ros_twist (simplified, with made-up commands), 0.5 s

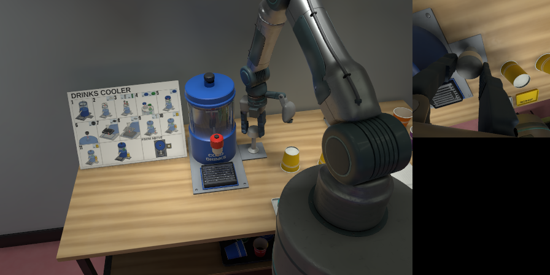R 543 -36 109, -6 -8 -99, -71 -69 10, 47. Base. Camera -355 441 936, 74 -22 -64, -33 -94 -6

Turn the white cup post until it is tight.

twist: {linear: {x: -0.002, y: 0.048, z: 0.000}, angular: {x: 0.01, y: 0.00, z: -2.18}}
gripper: {position: 0.038}
cmd_vel: {linear: {x: 0.000, y: 0.000}, angular: {z: 0.000}}
